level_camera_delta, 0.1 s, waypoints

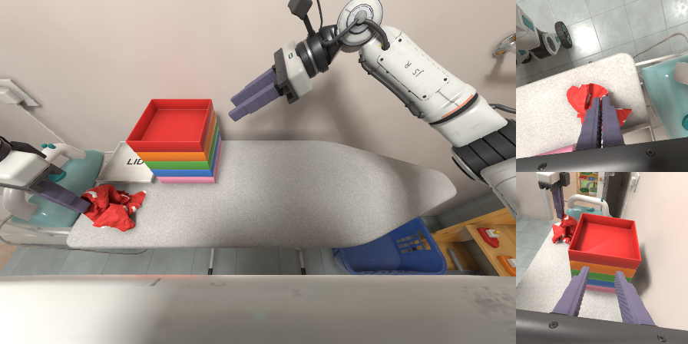R -50 243 356, -82 58 0, 0 0 100, 44. L -409 365 163, 0 100 0, -99 0 17, 4. Base. Head 0 55. Camera 1342, 0 82 57, 100 0 0

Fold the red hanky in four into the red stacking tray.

R502500500 L502496501500499500502 B500500500 E500500
